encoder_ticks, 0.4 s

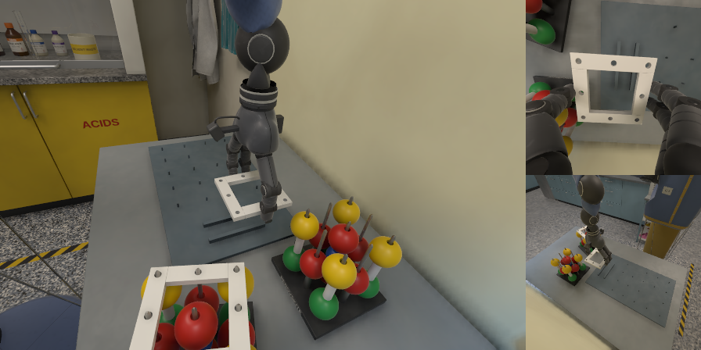R joints 115 35 -119 104 -71 16 62, 771 -204 153, 0 0 -100, -8 100 0, 117, tips 0 -73 177, 15 67 178, -15 67 178. Torso joints 689. Base. Camera 628 -567 471, 34 74 -59, 93 -35 9
3359,2447,690,3232,1238,2229,2754,117,0,-73,177,15,67,178,-15,67,178,689,0,0,2048

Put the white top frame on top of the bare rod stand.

3398,2463,663,3116,1197,2291,2611,103,0,-62,177,15,60,179,-15,58,178,688,0,0,2048
